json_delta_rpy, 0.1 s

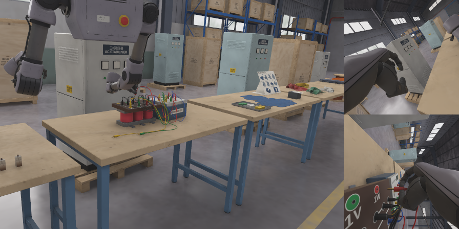R 486 -426 191, -33 -69 -64, 75 -60 26, 0, tips 14 35 108, 22 55 109, 5 45 62, -12 43 56, -28 40 51. L 510 173 283, 42 -43 -80, -62 51 -60, 10, tips 15 -29 108, 22 -64 109, 5 -44 74, -11 -40 66, -27 -37 60. Base. Camera -1198 455 552, 79 -56 -26, -56 -83 7

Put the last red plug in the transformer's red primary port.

{"right": {"position": {"x": 0.3, "y": -0.1, "z": -2.8}, "thumb": {"thumb_x": -0.4, "thumb_y": -2.6, "thumb_z": 1.4}, "index": {"index_x": 0.0, "index_y": 1.9, "index_z": 1.8}}}
